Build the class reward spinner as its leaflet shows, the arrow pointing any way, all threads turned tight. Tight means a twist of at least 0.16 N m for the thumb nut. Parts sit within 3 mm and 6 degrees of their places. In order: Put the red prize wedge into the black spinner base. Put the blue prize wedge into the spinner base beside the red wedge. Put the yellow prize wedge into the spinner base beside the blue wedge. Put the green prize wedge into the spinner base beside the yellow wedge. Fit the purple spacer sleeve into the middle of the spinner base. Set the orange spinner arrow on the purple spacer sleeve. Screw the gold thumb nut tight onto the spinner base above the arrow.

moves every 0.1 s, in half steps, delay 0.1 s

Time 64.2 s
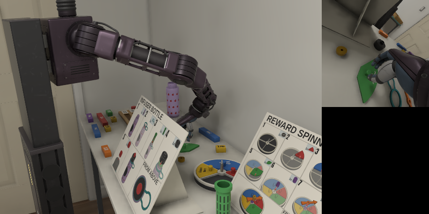C518 R517639557500600500400500509024t513521605i520558605m505558605r492534555l482533550e515557512

R498500499
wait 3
R497516501501500498500
R499532502
R498540503
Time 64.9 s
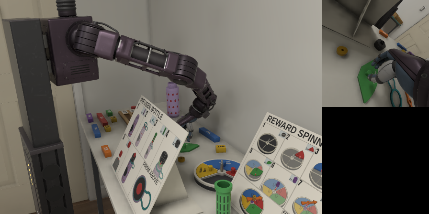C518 R517640557500600500400500509024t513521605i520558605m505558605r492534555l482533550e515557512

R498532503
R497518501
hold
hold
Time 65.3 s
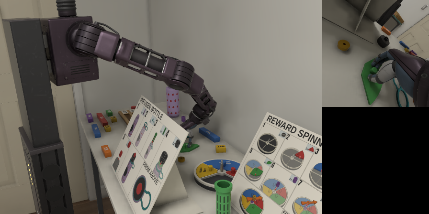C518 R517647557500600500400500509024t513521605i520558605m505558605r492534555l482533550e513562515

Rt500505500i500495500m500495500
hold
Rt500505500i500495500m500495500
Rt500505500i500495500m500495500
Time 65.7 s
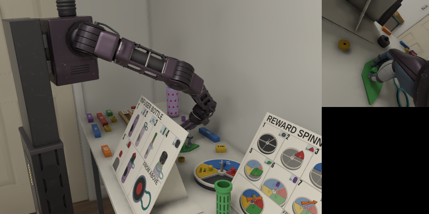C518 R517647557500600500400500509016t513525605i520554605m505553605r492534555l482533550e513562515

Rt500502500i500499500m500499500
Rt500507498i499497499m500497499
Rt501512496i499494498m500495497r500500498l500500498
Rt501513496m499494498
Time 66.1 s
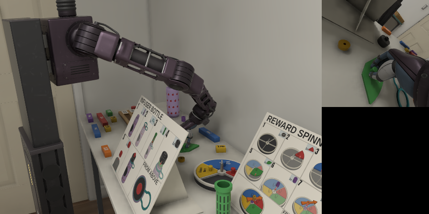C518 R517647557500600500400500509008t513530604i520550605m505550605r492534555l482533550e513562515

Rt501508497r500500497
R497492501l501500498
R499484502r500500498
R499470502t500508498r500500498l501500498
